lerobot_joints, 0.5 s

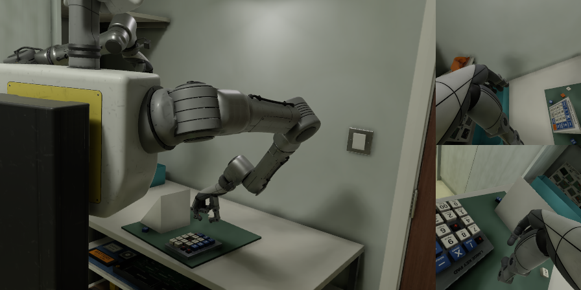R joints 79 43 -119 78 -15 25 84, 615 -93 62, -1 0 -100, 6 100 0, 13, tips 16 30 122, 18 72 124, 6 47 80, -11 43 71. L joints 80 60 -45 128 72 -102 79, 590 159 494, 0 0 -100, -100 0 0, 104, tips 9 10 133, 25 -112 135, 6 -113 135, -11 -113 131. Torso joints 828. Base. Camera -667 -537 621, 93 30 -20, 32 -94 7
{"right_j1.pos": 79.0, "right_j2.pos": 42.9, "right_j3.pos": -119.3, "right_j4.pos": 78.5, "right_j5.pos": -15.3, "right_j6.pos": 25.3, "right_j7.pos": 84.3, "right_grip.pos": 13, "right_thumb_x.pos": 16.3, "right_thumb_y.pos": 29.7, "right_thumb_z.pos": 122.1, "right_index_x.pos": 18.2, "right_index_y.pos": 71.6, "right_index_z.pos": 123.8, "right_middle_x.pos": 6.4, "right_middle_y.pos": 46.7, "right_middle_z.pos": 80.2, "right_ring_x.pos": -10.6, "right_ring_y.pos": 43.3, "right_ring_z.pos": 71.2, "left_j1.pos": 80.0, "left_j2.pos": 59.8, "left_j3.pos": -45.4, "left_j4.pos": 128.1, "left_j5.pos": 71.5, "left_j6.pos": -102.4, "left_j7.pos": 78.7, "left_grip.pos": 100, "left_thumb_x.pos": 8.8, "left_thumb_y.pos": 9.9, "left_thumb_z.pos": 133.1, "left_index_x.pos": 24.9, "left_index_y.pos": -112.5, "left_index_z.pos": 134.8, "left_middle_x.pos": 6.5, "left_middle_y.pos": -112.6, "left_middle_z.pos": 135.3, "left_ring_x.pos": -11.4, "left_ring_y.pos": -113.3, "left_ring_z.pos": 131.3, "t1.pos": 828.0, "forward.pos": 0.0, "left.pos": 0.0, "turn_left.pos": 0.0}

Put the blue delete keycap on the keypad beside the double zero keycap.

{"right_j1.pos": 83.6, "right_j2.pos": 31.2, "right_j3.pos": -126.4, "right_j4.pos": 70.4, "right_j5.pos": -1.6, "right_j6.pos": 5.1, "right_j7.pos": 107.9, "right_grip.pos": 12, "right_thumb_x.pos": 16.6, "right_thumb_y.pos": 30.2, "right_thumb_z.pos": 122.3, "right_index_x.pos": 18.2, "right_index_y.pos": 71.5, "right_index_z.pos": 123.8, "right_middle_x.pos": 6.3, "right_middle_y.pos": 46.9, "right_middle_z.pos": 79.7, "right_ring_x.pos": -10.6, "right_ring_y.pos": 43.0, "right_ring_z.pos": 71.1, "left_j1.pos": 80.0, "left_j2.pos": 59.8, "left_j3.pos": -45.4, "left_j4.pos": 128.1, "left_j5.pos": 71.5, "left_j6.pos": -102.4, "left_j7.pos": 78.7, "left_grip.pos": 100, "left_thumb_x.pos": 8.8, "left_thumb_y.pos": 9.9, "left_thumb_z.pos": 133.1, "left_index_x.pos": 24.9, "left_index_y.pos": -112.5, "left_index_z.pos": 134.8, "left_middle_x.pos": 6.5, "left_middle_y.pos": -112.6, "left_middle_z.pos": 135.3, "left_ring_x.pos": -11.4, "left_ring_y.pos": -113.3, "left_ring_z.pos": 131.3, "t1.pos": 828.0, "forward.pos": 0.0, "left.pos": 0.0, "turn_left.pos": 0.0}
